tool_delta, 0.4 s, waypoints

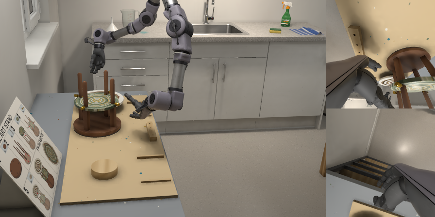R -403 718 2249, -16 37 -91, 6 93 37, 27, tips 16 26 124, 22 68 126, 5 67 125, -11 40 66, -27 38 59. L -126 679 1610, -73 -6 68, -23 -92 -33, 96, tips 15 12 123, 26 -106 124, 5 -106 125, -11 -40 66, -27 -38 59. Base. Camera 1629, 1 39 92, 100 -3 0

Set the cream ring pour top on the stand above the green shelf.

R500500501499500500501t500499500i500500500m500500500r500500500l500500500 L500500500t500499500i500500500m500500500r500500500l500500500 B502484602
